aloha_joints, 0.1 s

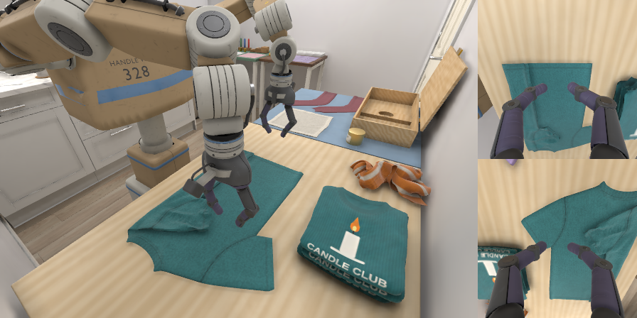R joints 107 -3 -143 39 -63 50 -43, 537 -218 141, 0 0 -100, -100 1 0, 33, tips 0 -26 146, 0 24 146. L joints 111 5 -118 73 -71 26 -23, 457 142 139, 0 0 -100, 100 0 0, 33, tips 0 25 146, 0 -24 146. Torso joints 489. Base. Camera 720 -439 468, -47 67 -57, 82 57 -1
[1.930, 0.087, -2.056, 1.267, -1.238, 0.453, -0.400, 0.26, 0.000, 0.025, 0.146, 0.000, -0.024, 0.146, 1.861, -0.044, -2.493, 0.682, -1.105, 0.872, -0.747, 0.26, 0.000, -0.026, 0.146, 0.000, 0.024, 0.146, 0.489, 0.000, 0.000, 0.000]

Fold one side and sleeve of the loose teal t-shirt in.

[1.931, 0.091, -2.052, 1.277, -1.239, 0.449, -0.394, 0.26, 0.000, 0.025, 0.146, 0.000, -0.025, 0.146, 1.868, -0.035, -2.478, 0.701, -1.110, 0.856, -0.754, 0.27, 0.000, -0.026, 0.147, 0.000, 0.024, 0.146, 0.489, 0.028, -0.001, 0.000]
